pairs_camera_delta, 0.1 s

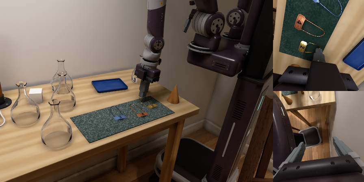R 323 -342 1302, -37 92 12, -67 -35 66, 94. L 27 12 962, -18 89 41, -74 -40 54, 0. Base. Camera 477, 10 -89 -45

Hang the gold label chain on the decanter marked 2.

R: position x=+0 y=+0 z=+0 rotation rx=+0.0 ry=+0.0 rz=+0.1 | L: position x=+10 y=-23 z=-27 rotation rx=-3.5 ry=-0.7 rz=+5.1 | base forward=+0 left=+0 turn_left=+0.0
